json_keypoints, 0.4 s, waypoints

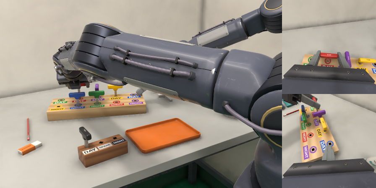R 729 50 50, 47 57 -67, 77 -64 0, 0. L 834 252 89, 72 -32 -61, -41 -91 0, 55. Camera -109 545 387, 81 -48 -34, -52 -85 -3
{"right": {"points": [671.8, -18.7, 130.8, 720.9, 56.3, 50.4, 736.3, 43.6, 50.4]}, "left": {"points": [746.8, 290.0, 162.4, 818.3, 217.2, 88.9, 848.9, 286.0, 89.1]}}

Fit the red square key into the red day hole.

{"right": {"points": [671.5, -17.9, 125.8, 719.6, 56.7, 44.4, 735.0, 44.0, 44.4]}, "left": {"points": [746.8, 290.4, 151.6, 820.1, 222.1, 78.0, 846.8, 281.8, 78.1]}}
